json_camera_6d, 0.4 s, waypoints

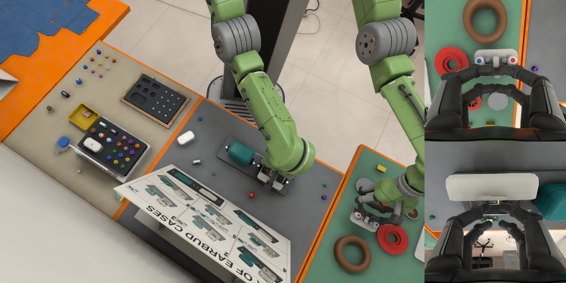R 200 70 844, 11 17 98, -85 -49 18, 15, tips 18 -16 146, 18 15 146, -18 13 146, -18 -14 146. L 433 194 771, -16 58 80, -85 -49 18, 4, tips 19 11 131, 18 -9 131, -18 -6 130, -18 6 130. Base. Camera 853, 0 -35 -94
{"right": {"position": [0.200, 0.070, 0.844], "rotation": [-0.507, 0.857, -0.091, -0.855, -0.486, 0.181], "gripper": 0.015, "thumb": [0.018, -0.016, 0.146], "index": [0.018, 0.015, 0.146], "middle": [-0.018, 0.013, 0.146], "ring": [-0.018, -0.014, 0.146]}, "left": {"position": [0.433, 0.194, 0.771], "rotation": [-0.495, 0.652, -0.574, -0.853, -0.490, 0.179], "gripper": 0.004, "thumb": [0.019, 0.011, 0.131], "index": [0.018, -0.009, 0.131], "middle": [-0.018, -0.006, 0.130], "ring": [-0.018, 0.006, 0.130]}, "base": [0.000, 0.000, 0.000]}

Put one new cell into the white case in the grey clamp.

{"right": {"position": [0.200, 0.068, 0.841], "rotation": [-0.507, 0.857, -0.091, -0.855, -0.486, 0.181], "gripper": 0.021, "thumb": [0.018, -0.018, 0.147], "index": [0.018, 0.020, 0.147], "middle": [-0.018, 0.019, 0.147], "ring": [-0.018, -0.019, 0.147]}, "left": {"position": [0.433, 0.194, 0.770], "rotation": [-0.495, 0.652, -0.575, -0.853, -0.490, 0.180], "gripper": 0.000, "thumb": [0.019, 0.007, 0.129], "index": [0.017, -0.003, 0.128], "middle": [-0.018, -0.003, 0.128], "ring": [-0.018, 0.003, 0.128]}, "base": [0.000, 0.000, 0.000]}
